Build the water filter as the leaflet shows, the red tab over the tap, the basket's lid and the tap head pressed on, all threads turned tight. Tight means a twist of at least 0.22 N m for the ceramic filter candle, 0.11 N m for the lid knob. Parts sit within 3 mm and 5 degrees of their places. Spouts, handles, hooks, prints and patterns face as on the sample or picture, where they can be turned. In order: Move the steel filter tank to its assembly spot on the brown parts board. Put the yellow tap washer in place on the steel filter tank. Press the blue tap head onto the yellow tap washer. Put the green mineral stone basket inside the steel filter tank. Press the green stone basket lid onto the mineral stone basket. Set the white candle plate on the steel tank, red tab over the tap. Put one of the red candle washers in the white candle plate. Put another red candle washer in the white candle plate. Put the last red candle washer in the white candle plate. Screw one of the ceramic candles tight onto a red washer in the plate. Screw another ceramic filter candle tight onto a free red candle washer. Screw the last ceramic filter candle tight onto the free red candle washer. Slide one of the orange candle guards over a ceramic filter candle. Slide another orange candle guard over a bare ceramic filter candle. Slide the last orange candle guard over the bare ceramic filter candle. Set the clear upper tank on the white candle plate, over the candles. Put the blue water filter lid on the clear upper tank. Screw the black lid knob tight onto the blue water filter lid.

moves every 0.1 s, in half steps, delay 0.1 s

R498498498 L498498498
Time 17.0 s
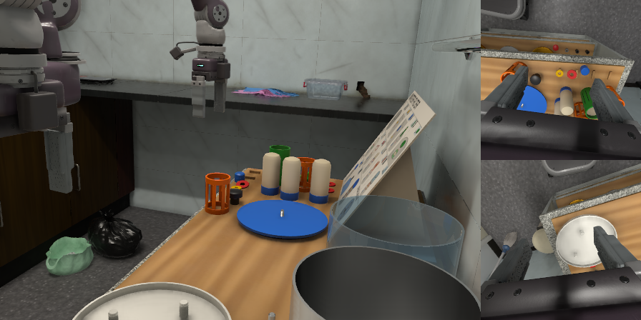C515 R442543358500600500542500591094e416421361 L485540505500600500542499591094e452426482

B500504501
B501513504
B502526509
B503538513
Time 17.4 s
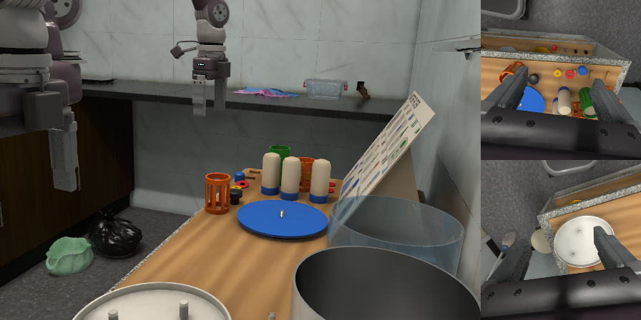C515 R443543360500600501541499591094e417421363 L485540508500600501541499591094e453426484

B504548516
B505555518
B505559519
B505559519
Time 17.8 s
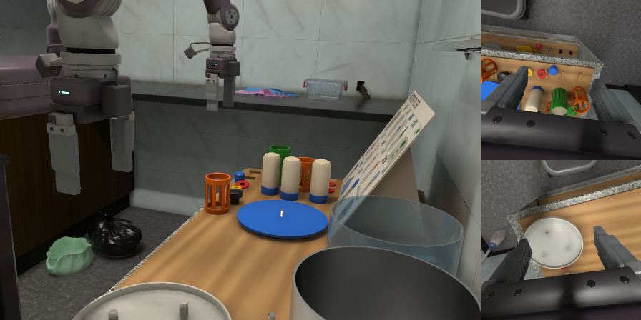C515 R457543383500600500537500593094e429421382 L491540533500600500537500593094e459426504

B504556518
B504550516
B503541513
R496500494 B502530510
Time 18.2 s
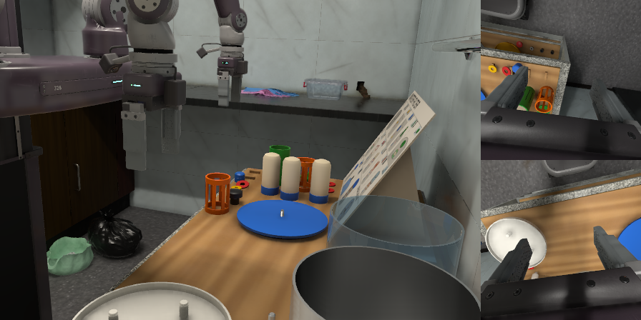C515 R470543408500600500532500595094e442421405 L497541559500600500532500595094e466426530

B501517506
hold
hold
hold
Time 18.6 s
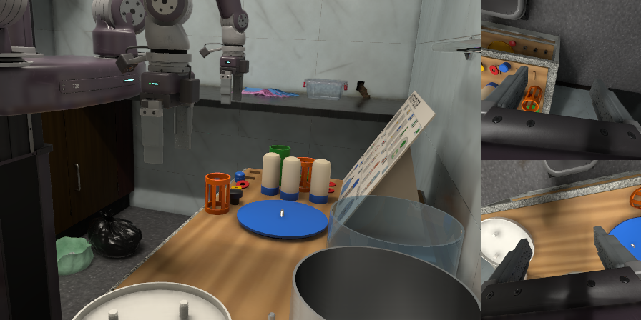C515 R473543415500600500530500595094e447421414 L497541566500600500530500595094e468425539

hold
hold
hold
hold
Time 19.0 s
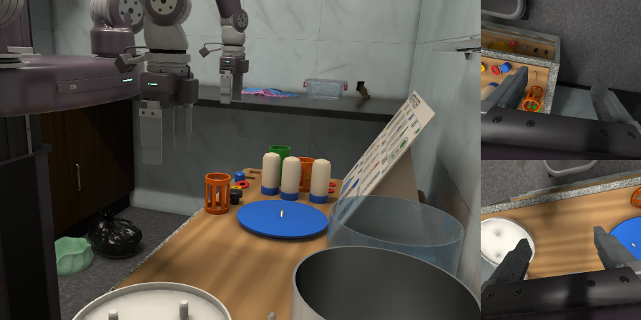C515 R473543414500600500530500595094e447421414 L497540566500600500530500595094e468426539

hold
hold
hold
R507498491500496500500
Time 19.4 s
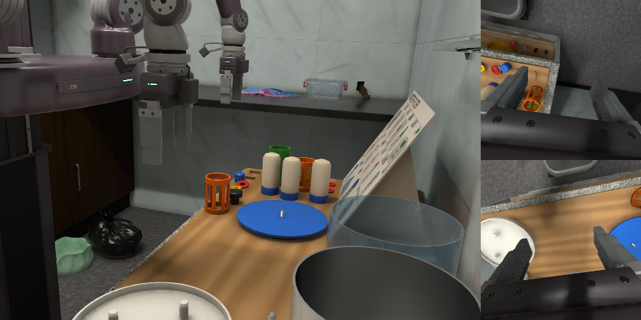C515 R472543414500600500530500595094e447421414 L497540565500600500530500595094e468426539

R517498481500492500490
R534498462500484500500
R550498443500478498485
R562498430500472498500
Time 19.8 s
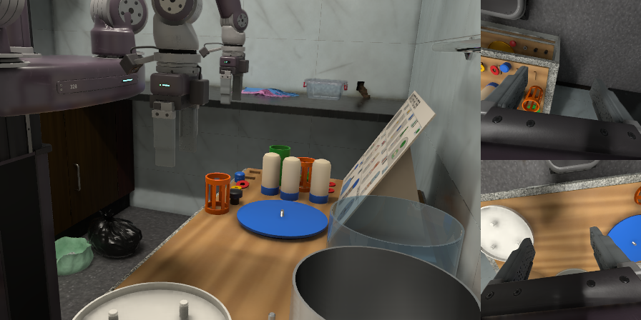C515 R478543409500600500522500598074e449423411 L497540566500600500530500595094e468426539

R569498425498468498490
R571498423498468498500
R571496421498468498490
R573496421498468498500
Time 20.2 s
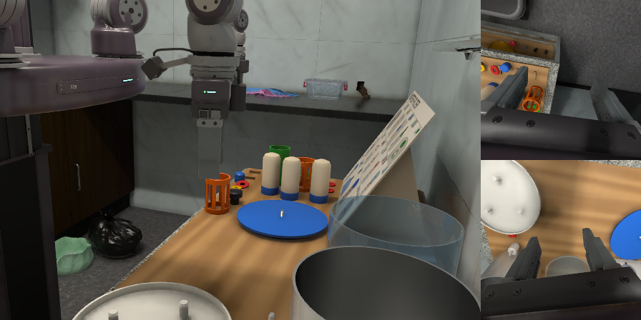C515 R493543393500600500499500600054e454427403 L497540566500600500530500595094e468426539

R573498421498468498493
R573498421498472498500
R571498421498474496491
R571502423498474496500
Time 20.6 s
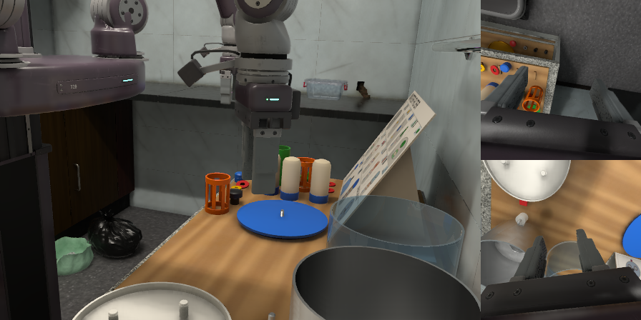C515 R510543377501600500477500597038e461436394 L497540566500600500530500595094e468426539

R569508425496472496486
R560518436496464496500
R545528451496458496500
R524530472498470498500
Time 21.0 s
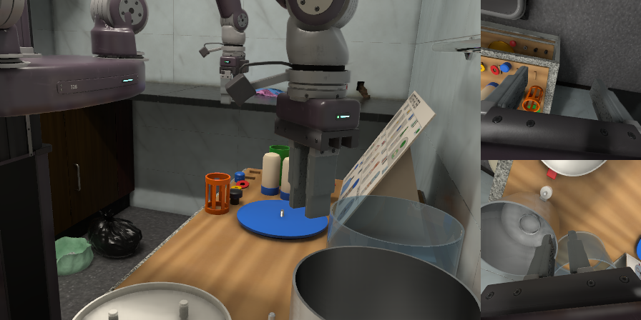C515 R524546363502600499455502589024e468449386 L497540566500600500530500595094e468426539

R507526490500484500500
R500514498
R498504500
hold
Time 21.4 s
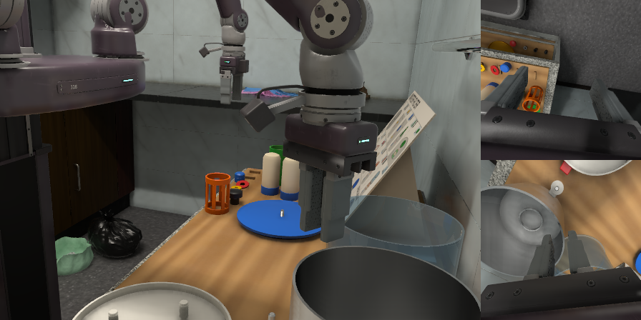C515 R526550360502600500445502584024e470457384 L497540566500600500530500595094e468426539

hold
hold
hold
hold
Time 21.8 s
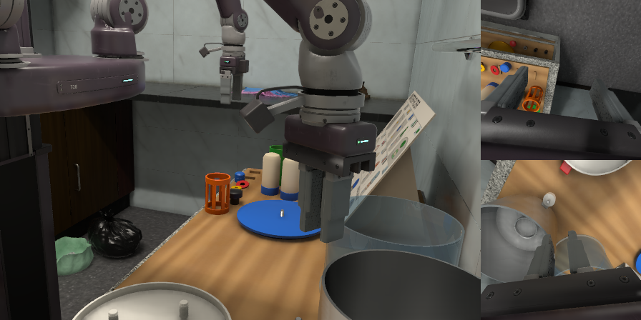C515 R526550360503600499445502584024e470457384 L497540566500600500530500595094e468426539

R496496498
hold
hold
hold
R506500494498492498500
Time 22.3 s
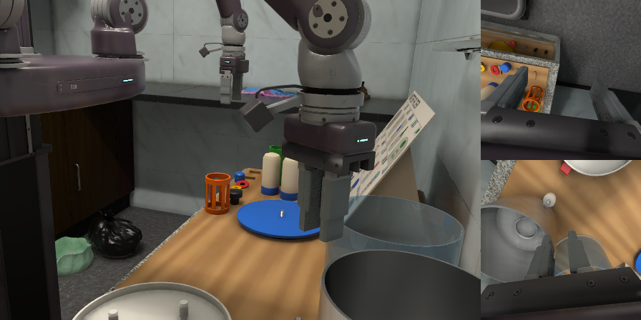C515 R526550360503600499445502584024e470457384 L497540566500600500530500595094e468426539

R513502487498484496500
R517514483496474494500
R521526481496468494500
R513538487498476498500
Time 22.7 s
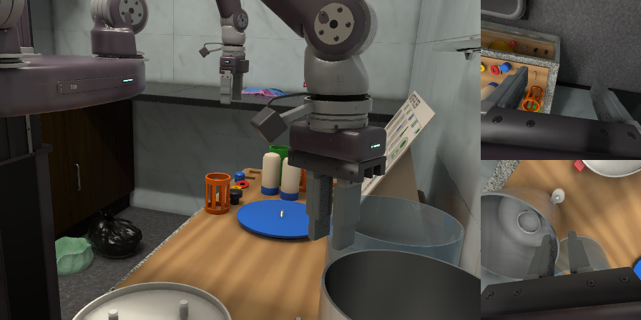C515 R529551358505600498436505577024e471459383 L497540566500600500530500595094e468426539

R504544494
R498548500
R496546500
R496536500
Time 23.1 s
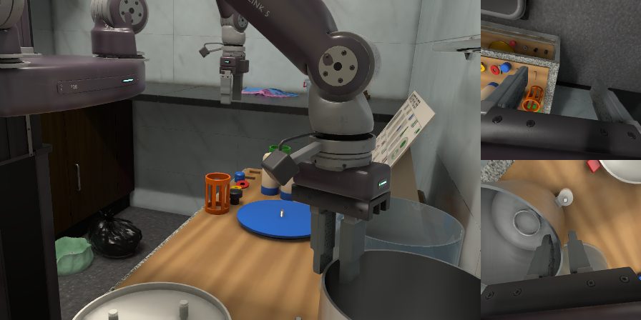C515 R531562356506600498428506570024e473468382 L497540566500600500530500595094e468426539

R498524500500500500476
R498512500
hold
hold
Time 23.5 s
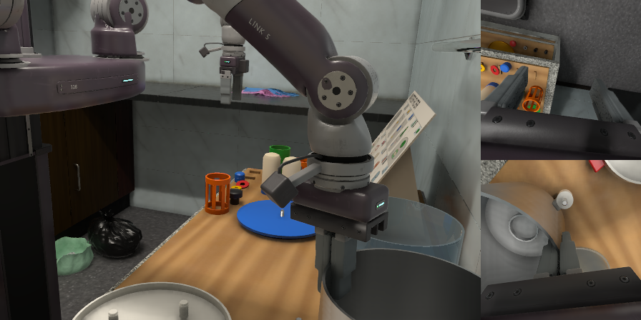C515 R531567356505600498428505570007e474473382 L497540566500600500530500595094e468426539

hold
hold
R498496498
R498490498
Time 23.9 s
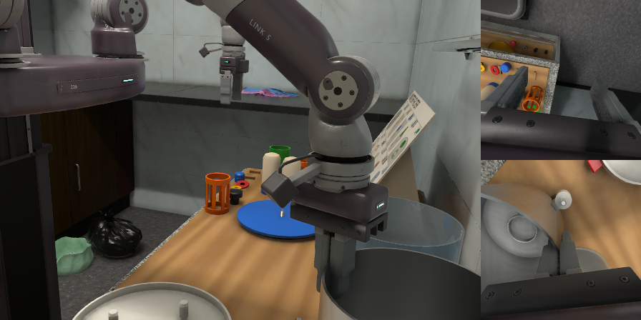C515 R530567357504600499428504569007e474474382 L497540566500600500530500595094e468426539

R500480498
R500472498
R502468498
R500468498496500494500
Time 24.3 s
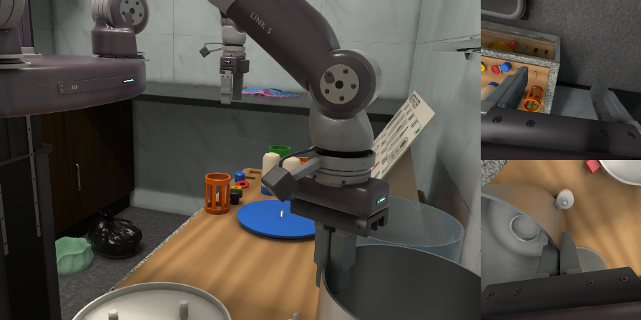C515 R530565357504600499428503570008e473472382 L497540565500600501530500595094e468426539

R502474496493500492500
hold
R500492500
R502492500496500494500
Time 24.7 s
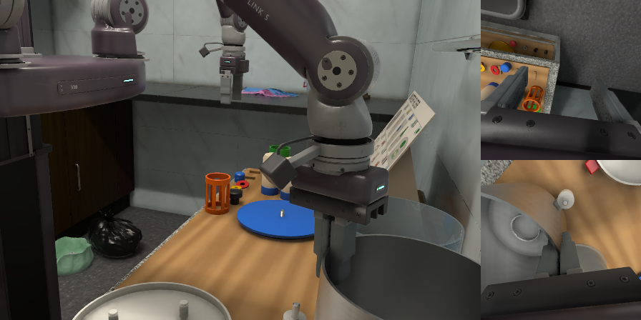C515 R530562357505600499428504570008e473469382 L497540565500600500530500595094e468426539

hold
hold
hold
R500490498494500494500
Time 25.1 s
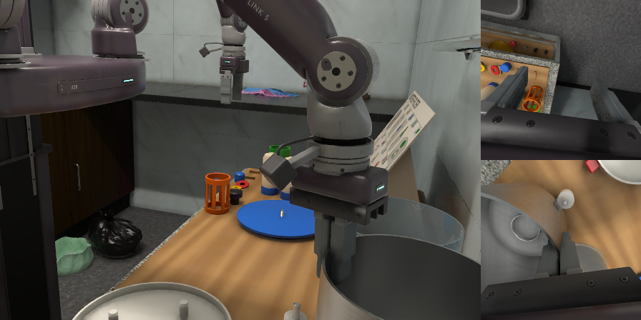C515 R530562357505600498428505570008e473468382 L497540565500600500530500595094e468426539

R498488496
R491484493
R477476491
R461468490
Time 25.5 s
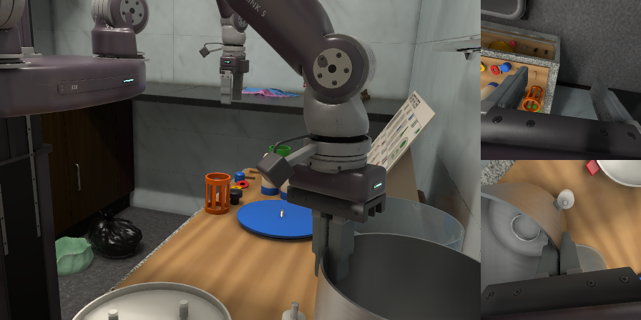C515 R529561356506600498428506569008e472467382 L497540565500600500530500595094e468426539

R444462502
R429458521
R421458543
R420464561496500498500
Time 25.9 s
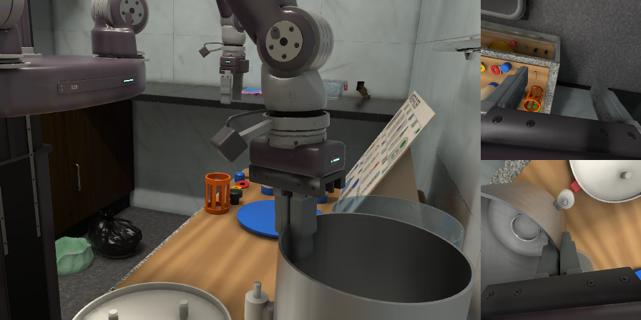C515 R516555358507600497429508570008e467453382 L497540565500600501530499595094e468426539

R423470575
R429478585
R438484590498500498500
R444492596
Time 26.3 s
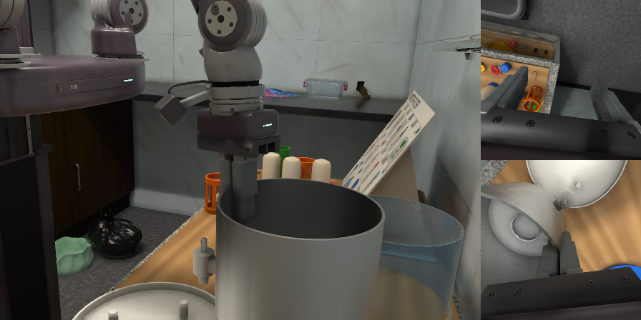C515 R501550374507600496429508570008e459438390 L497540565500600500530500595094e468426539

R452498601
R461504605
R469510604
R473516604496500498500
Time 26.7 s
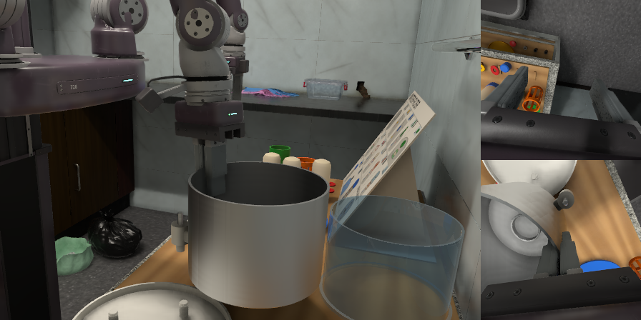C515 R491552396507600496429508570008e457432402 L497540566500600500530500595094e468426539

R471520602
R470522594498500496500
R469520580
R472516560496500496500
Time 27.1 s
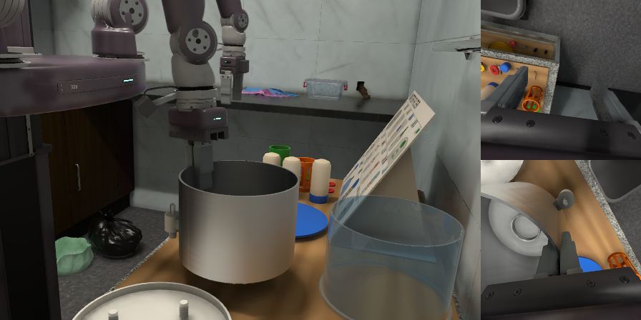C515 R485558417507600495429508570008e457434416 L497540566500600500530500595094e468426539

R479514539
R485510521
R493502509
R500494502
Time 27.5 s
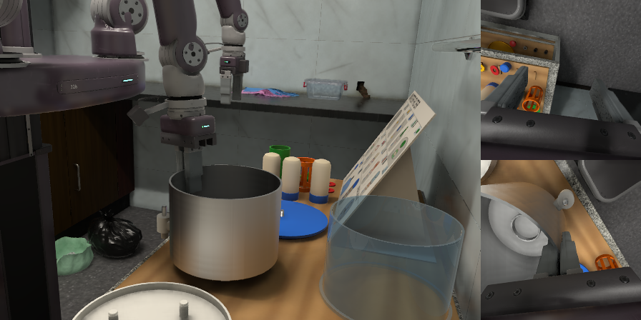C515 R480562425507600495429508570008e456438424 L497540566500600500530500595094e468426539

hold
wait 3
R504488498
R506486496
R506486496
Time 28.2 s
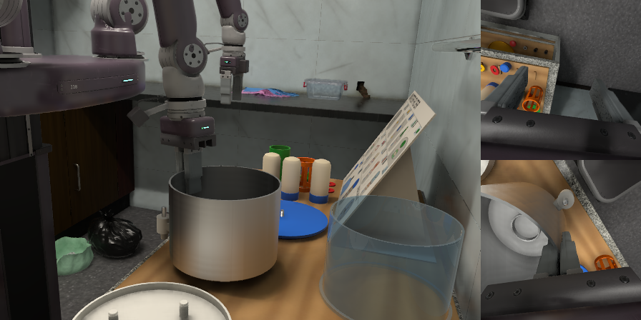C515 R481562425507600495429508570008e456439424 L497540566500600500530500595094e468426539

hold
hold
hold
R502494500
R502502500
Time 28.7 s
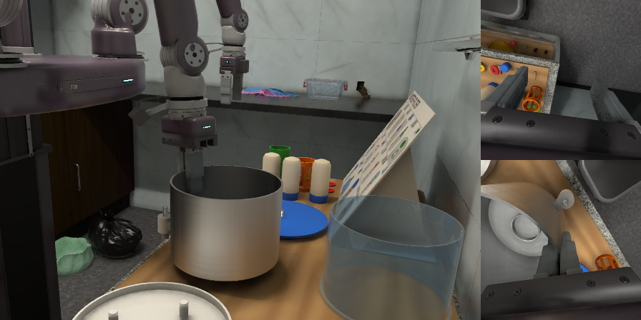C515 R481562425507600495429508570008e456439424 L497540566500600500530500595094e468426539

R502508500
R502508498
R502504498
R500502498
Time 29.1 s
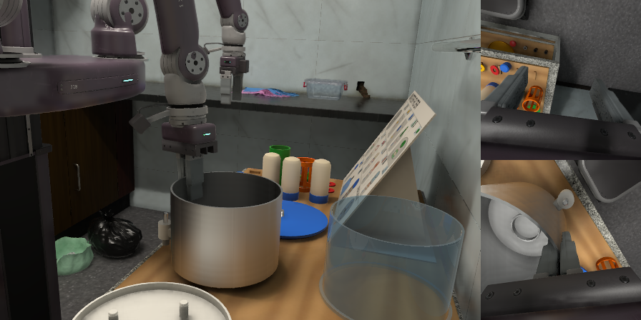C515 R481566425507600495429508570008e458442424 L497540566500600500530500595094e468426539

R502498500
hold
hold
R504494498
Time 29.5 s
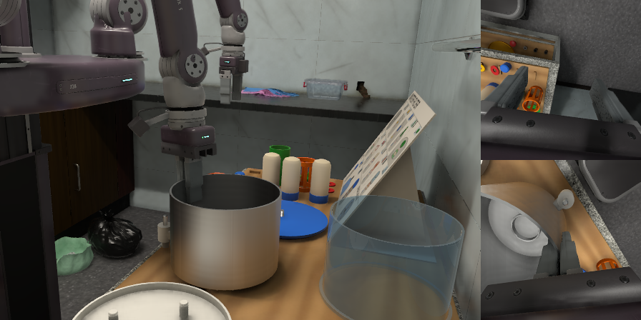C515 R481566425507600495430509570008e457443424 L497540566500600500530500595094e468426539

R504498498502500500515
hold
hold
hold
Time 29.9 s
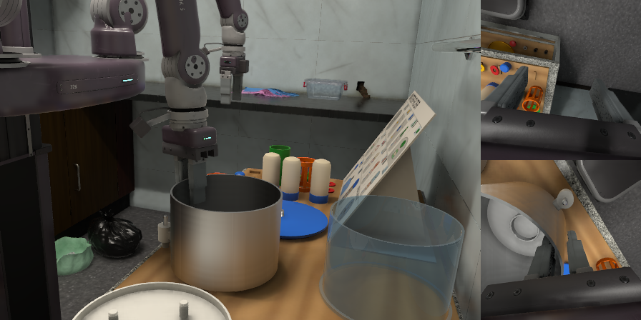C515 R481567425506600496429507571023e460442424 L497540566500600500530500595094e468426539

hold
hold
hold
hold
